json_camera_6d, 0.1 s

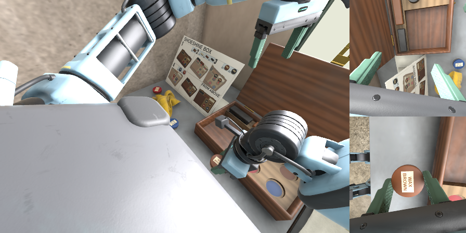R 140 142 403, -19 52 83, 61 -60 52, 52. L 254 -157 346, 15 62 77, -96 28 -5, 88. Base. Head 55 50. Camera 504, 0 -65 -76
{"right": {"position": [0.140, 0.142, 0.403], "rotation": [-0.768, -0.608, 0.203, 0.610, -0.599, 0.519], "gripper": 0.052}, "left": {"position": [0.254, -0.157, 0.346], "rotation": [0.249, 0.732, -0.634, -0.957, 0.284, -0.048], "gripper": 0.088}, "base": [0.000, 0.000, 0.000], "head": [0.959, 0.870]}

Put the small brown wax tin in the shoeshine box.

{"right": {"position": [0.190, 0.136, 0.390], "rotation": [-0.778, -0.595, 0.199, 0.597, -0.602, 0.531], "gripper": 0.042}, "left": {"position": [0.254, -0.157, 0.346], "rotation": [0.249, 0.733, -0.633, -0.958, 0.284, -0.048], "gripper": 0.088}, "base": [0.000, 0.000, 0.000], "head": [0.958, 0.870]}
